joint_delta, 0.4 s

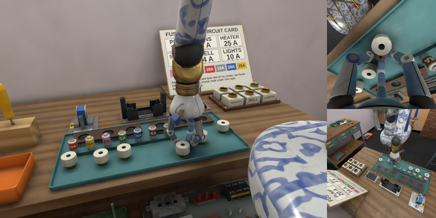R joints -54 40 -25 122 40 26 -26, 375 208 23, -2 1 -100, 92 40 -1, 18, tips 0 -18 146, 14 8 147, -15 9 146. Torso joints 580. Base. Camera -110 384 371, 88 -21 -43, -24 -97 -4

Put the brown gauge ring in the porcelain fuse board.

R472421426505421577537485t500510495i488493493m509495495 B500500500
